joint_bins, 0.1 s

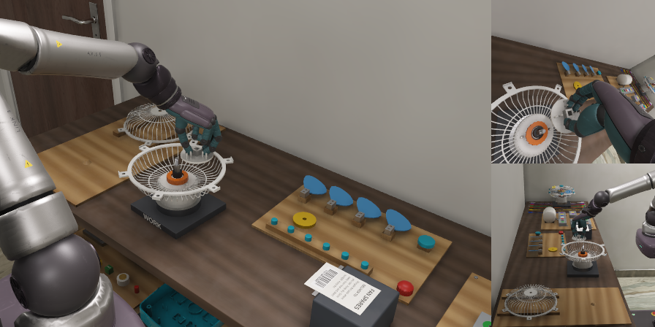R joints -85 37 -72 102 3 45 62, 508 163 183, 2 0 -100, 76 -64 1, 20, tips 15 28 124, 24 64 126, 6 63 126, -10 43 56, -22 42 51. Torso joints 636. Base. Camera -205 -542 751, 67 53 -52, 64 -77 3

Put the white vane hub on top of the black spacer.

126 130 129 127 129 129 131 13 128 128 128 128 128 128 128 128 128 128 128 128 128 128 128 128 128 128 128
